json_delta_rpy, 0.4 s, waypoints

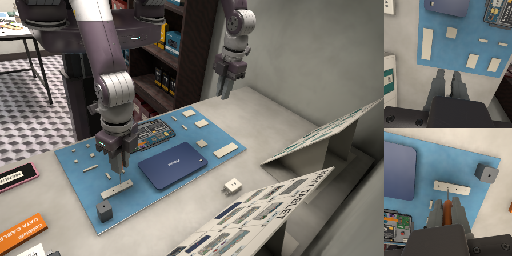R 532 -181 112, 0 0 -100, 38 -93 0, 16. L 514 201 216, 0 0 -100, -100 1 0, 14. Base. Camera 932 -361 578, -55 58 -60, 64 75 14

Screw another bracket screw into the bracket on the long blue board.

{"right": {"position": {"x": -19.0, "y": 23.8, "z": 4.1}, "rotation": {"roll": -0.1, "pitch": -0.3, "yaw": 25.2}, "grip": 0.10}, "left": {"position": {"x": -0.1, "y": -0.1, "z": 0.1}}, "base": {"forward": 0.0, "left": -0.1, "turn_left": 0.0}}
